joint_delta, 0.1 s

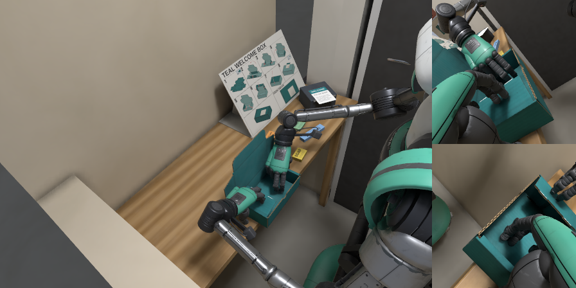R joints 28 29 -45 95 67 -78 -59, 384 -55 21, -1 -8 -100, -15 99 -7, 71, tips 15 4 124, 24 90 125, 6 90 126, -10 40 66, -22 39 60. L joints 14 26 -12 93 81 -90 -78, 399 137 70, -3 -28 -96, 8 96 -28, 65, tips 15 -6 124, 24 -86 125, 6 -86 125, -10 -40 66, -21 -39 60. Torso joints 330. Base. Camera 108 590 910, 47 -54 -70, -82 -55 -13

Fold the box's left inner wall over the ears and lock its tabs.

R503497489487488493503498i500499501m501496501r500500500l500500500 L501500498502497501502501t500500500m500500500r499500500l500500500
